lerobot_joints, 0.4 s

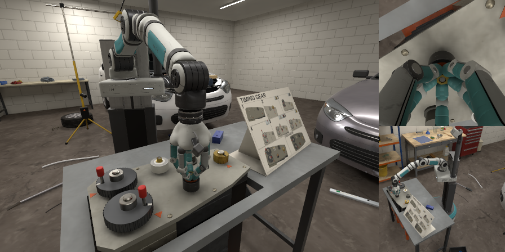R joints -22 66 53 0 61 167, 724 264 104, 0 0 -100, -82 -57 0, 14, tips 0 -12 146, 12 -3 147, 8 13 146, -10 14 146, -14 -4 146. Torso joints 745. Base. Camera 1139 197 385, -93 14 -33, 16 99 -2
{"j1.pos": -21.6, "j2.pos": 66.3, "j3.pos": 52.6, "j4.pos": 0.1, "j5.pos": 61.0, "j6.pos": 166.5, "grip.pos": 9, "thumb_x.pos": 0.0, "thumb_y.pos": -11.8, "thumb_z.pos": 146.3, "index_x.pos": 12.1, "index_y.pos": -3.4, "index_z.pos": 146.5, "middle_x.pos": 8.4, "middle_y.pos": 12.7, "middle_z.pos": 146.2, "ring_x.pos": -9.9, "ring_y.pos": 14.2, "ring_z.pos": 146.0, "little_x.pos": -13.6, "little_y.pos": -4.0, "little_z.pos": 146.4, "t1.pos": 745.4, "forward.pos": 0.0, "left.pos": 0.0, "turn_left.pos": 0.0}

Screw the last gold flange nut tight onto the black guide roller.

{"j1.pos": -21.6, "j2.pos": 66.4, "j3.pos": 52.4, "j4.pos": 0.1, "j5.pos": 61.1, "j6.pos": 169.6, "grip.pos": 11, "thumb_x.pos": 0.0, "thumb_y.pos": -13.0, "thumb_z.pos": 146.6, "index_x.pos": 13.1, "index_y.pos": -3.4, "index_z.pos": 146.5, "middle_x.pos": 9.4, "middle_y.pos": 14.6, "middle_z.pos": 146.7, "ring_x.pos": -11.2, "ring_y.pos": 16.1, "ring_z.pos": 145.6, "little_x.pos": -14.6, "little_y.pos": -4.0, "little_z.pos": 146.4, "t1.pos": 745.4, "forward.pos": 0.0, "left.pos": 0.1, "turn_left.pos": 0.0}
